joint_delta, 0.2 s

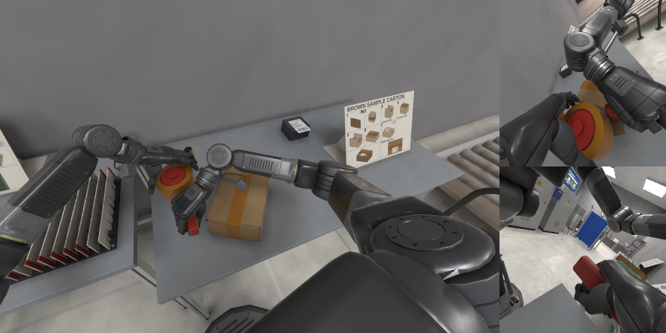R joints 47 36 -58 96 108 -70 -63, 362 -37 179, -17 30 -94, -25 91 34, 0, tips 27 53 114, 21 43 87, 6 32 77, -8 26 74, -20 25 71. L joints 69 14 -64 76 83 -70 -29, 502 -56 246, -2 -2 -100, -14 99 -2, 96, tips 15 25 116, 21 -118 116, 4 -118 118, -12 -119 115, -28 -112 97. Torso joints 367. Base. Head -32 46. Camera 63 -44 700, 58 -37 -72, -53 -85 0

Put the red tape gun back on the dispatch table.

R501503500508494504501500t502513493i499494498m500499495r500500497l500500494 L500500500501500500500500t500492505i500511508m500513507r500513507l500510507 B500500500 E501500
